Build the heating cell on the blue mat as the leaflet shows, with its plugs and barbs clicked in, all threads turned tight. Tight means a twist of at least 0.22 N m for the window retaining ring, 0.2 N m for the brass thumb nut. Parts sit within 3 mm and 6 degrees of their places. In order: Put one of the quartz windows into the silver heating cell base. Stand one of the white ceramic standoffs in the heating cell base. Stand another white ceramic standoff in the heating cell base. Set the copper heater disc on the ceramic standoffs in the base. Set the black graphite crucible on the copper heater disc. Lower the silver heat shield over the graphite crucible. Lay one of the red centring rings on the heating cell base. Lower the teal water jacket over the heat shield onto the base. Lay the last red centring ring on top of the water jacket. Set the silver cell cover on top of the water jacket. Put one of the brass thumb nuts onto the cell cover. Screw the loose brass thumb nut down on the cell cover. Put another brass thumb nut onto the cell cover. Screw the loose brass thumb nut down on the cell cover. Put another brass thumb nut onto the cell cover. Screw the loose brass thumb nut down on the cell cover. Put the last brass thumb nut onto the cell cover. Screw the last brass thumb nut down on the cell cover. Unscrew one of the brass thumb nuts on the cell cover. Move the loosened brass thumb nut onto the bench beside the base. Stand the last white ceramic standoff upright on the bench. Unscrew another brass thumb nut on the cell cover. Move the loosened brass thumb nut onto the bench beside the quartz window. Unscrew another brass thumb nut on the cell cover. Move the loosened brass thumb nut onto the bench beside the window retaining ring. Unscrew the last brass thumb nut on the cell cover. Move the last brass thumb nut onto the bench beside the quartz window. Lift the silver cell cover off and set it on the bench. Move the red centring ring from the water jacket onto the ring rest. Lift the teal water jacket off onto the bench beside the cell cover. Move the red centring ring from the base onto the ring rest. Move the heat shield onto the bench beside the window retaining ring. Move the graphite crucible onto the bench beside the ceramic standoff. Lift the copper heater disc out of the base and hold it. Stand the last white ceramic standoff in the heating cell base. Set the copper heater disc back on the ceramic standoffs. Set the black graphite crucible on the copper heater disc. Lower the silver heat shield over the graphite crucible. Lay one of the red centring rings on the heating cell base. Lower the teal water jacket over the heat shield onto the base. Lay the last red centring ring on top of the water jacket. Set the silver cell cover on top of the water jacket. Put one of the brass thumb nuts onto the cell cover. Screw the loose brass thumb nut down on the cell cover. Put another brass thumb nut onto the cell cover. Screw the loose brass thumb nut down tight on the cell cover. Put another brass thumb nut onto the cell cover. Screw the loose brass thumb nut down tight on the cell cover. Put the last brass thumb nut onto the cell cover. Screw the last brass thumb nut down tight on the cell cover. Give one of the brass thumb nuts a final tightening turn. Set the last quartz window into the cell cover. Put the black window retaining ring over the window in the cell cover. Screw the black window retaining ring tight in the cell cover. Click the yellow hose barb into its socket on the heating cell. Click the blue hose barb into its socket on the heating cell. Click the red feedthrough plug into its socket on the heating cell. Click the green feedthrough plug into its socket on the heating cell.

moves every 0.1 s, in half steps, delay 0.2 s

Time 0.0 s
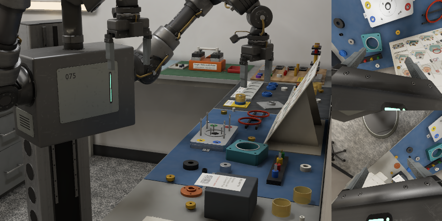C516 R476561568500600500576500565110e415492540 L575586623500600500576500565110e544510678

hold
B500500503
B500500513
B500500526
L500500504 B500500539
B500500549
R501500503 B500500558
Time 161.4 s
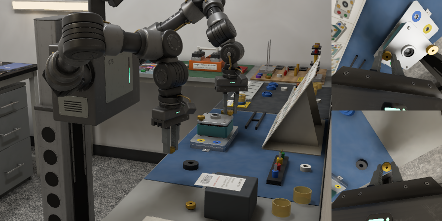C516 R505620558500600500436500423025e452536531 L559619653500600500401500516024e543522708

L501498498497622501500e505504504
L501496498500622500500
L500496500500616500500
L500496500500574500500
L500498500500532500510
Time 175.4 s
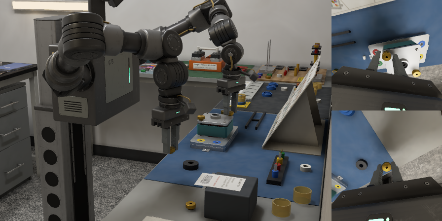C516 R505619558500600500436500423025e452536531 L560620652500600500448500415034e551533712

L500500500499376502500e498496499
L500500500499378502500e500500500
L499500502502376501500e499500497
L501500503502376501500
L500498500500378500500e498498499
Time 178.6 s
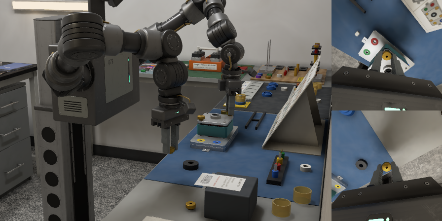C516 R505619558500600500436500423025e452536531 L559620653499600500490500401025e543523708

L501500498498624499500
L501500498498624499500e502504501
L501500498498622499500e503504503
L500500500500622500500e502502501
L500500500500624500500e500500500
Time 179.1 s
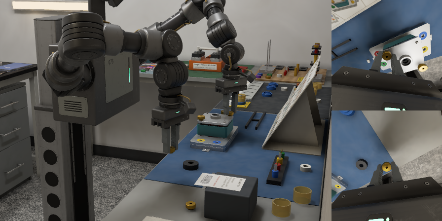C516 R505620558500600500436500423025e452536531 L559620653500600500406500465025e543523709

L500500500500622500500e500500500
L500500500500622500500e500500500
L500500500500622500500
L500500500500624500500e493492497
L500500500500616500500
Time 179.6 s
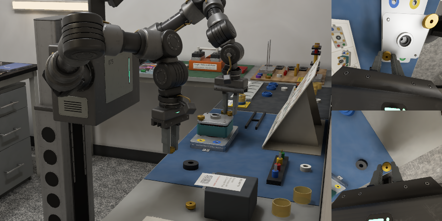C516 R505619558500600500436500423025e452536531 L559620652500600500427500569024e543522708

L500500500500574500500
L500500500500532500510
L500500500500506500500
L500500500500490500500
L500500500500446500500
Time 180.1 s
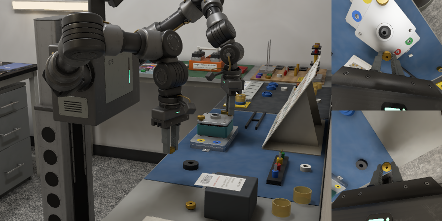C516 R505620558500600500436500423025e452536531 L559620652500600500488500599025e541521707

L502500501500404500500
L502500501500382500500
L500500500500378500500e516518509
L500500500500376500500
L500500500500376500500
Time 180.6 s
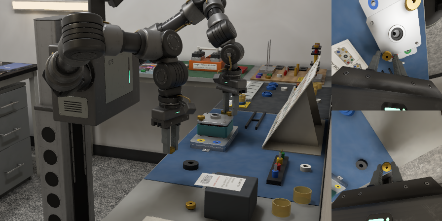C516 R505619558500600500436500423025e452536531 L560620652500600500427500569034e545525709

L500500500500378500500
L499500502500376500500e513518505
L499500502500378500500
L497500501500378500500
L498500499502378501500
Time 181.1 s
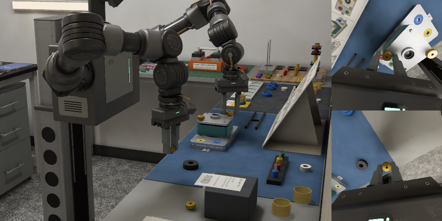C516 R505620558500600500436500423025e452536531 L560620653500600500407500464034e549530711

L500500500502378501500e504508500
L500500500500376500500e500500500
L500500500500378500500e499500502
L500500500500378500500e500500500
L500500500500376500500
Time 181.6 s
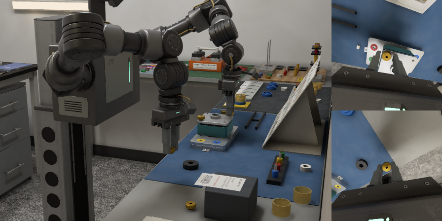C516 R505620558500600500436500423025e452536531 L559620652500600500491500400034e551533712

L500500500500378500500e498496499
L500500500500378500500
L500498500502378501500e496494498
L499500502501378503500e498498499
L500500500500378500500e499498502
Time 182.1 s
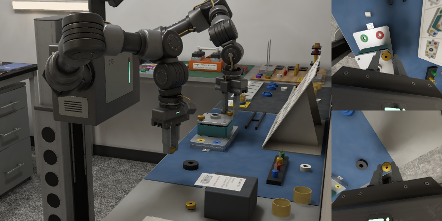C516 R505620558500600500436500423025e452536531 L559620652500600500585500448034e551533712

L500500500500378500500e500500500
L500500500500378500500
L499500502500386500487e504508502
L500500500500424500500
L500498500500468500500
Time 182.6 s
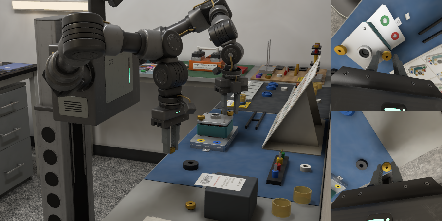C516 R505619558500600500436500423025e452536531 L559620652500600500585500553034e551534712

L500498500500492500500
hold
L500498500500500500495
hold
hold
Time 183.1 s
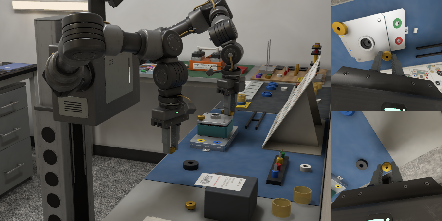C516 R505620558500600500436500423025e452536531 L560620652500600500570500572025e551535712

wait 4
L500496500
hold
hold
L500496500500546500490e494486500
L500496500500594500500
L500496500500614500500
L500496500498616499500e486476498
L500496500498616499500
L500496500500616500500
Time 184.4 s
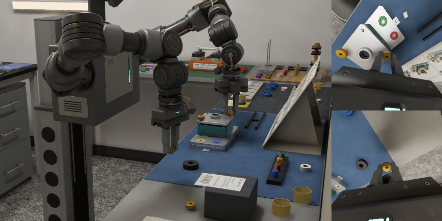C516 R505620558500600500436500423025e452536531 L559620652500600500600500506024e549531711

L500496500500614500500e482474492
L500496500500616500500
L500496500498616499500
L500496500498616499500
L500496500498614499500
